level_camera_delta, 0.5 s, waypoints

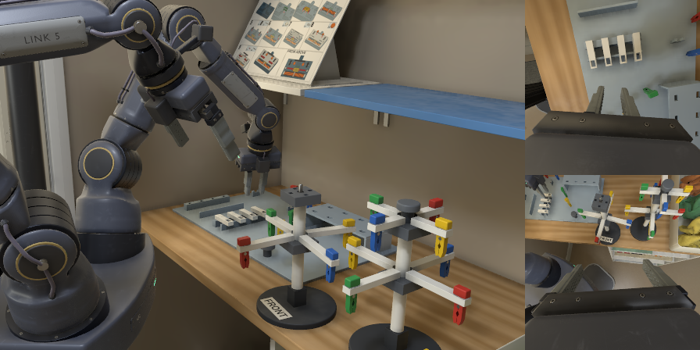R -86 192 840, 38 83 40, 72 0 -69, 110. L -15 455 1444, -10 97 23, 93 0 37, 30. Base. Camera 597, 0 28 96, 100 -2 0

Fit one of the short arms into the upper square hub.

R500500501 L479567602496472497501 B500500500
